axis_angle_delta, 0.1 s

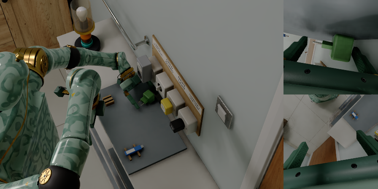R 281 48 1315, 0 0 -100, 0 100 0, 110. L 383 495 821, 66 -56 -50, 65 76 0, 100. Base. Camera 548 -656 2507, -9 57 -82, 99 13 -2

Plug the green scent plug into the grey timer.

right position: 0.0 0.0 0.0
left position: 0.1 -0.1 0.0; rotation: 0.72 0.61 0.33 0.2
base: 0.0 0.0 0.0
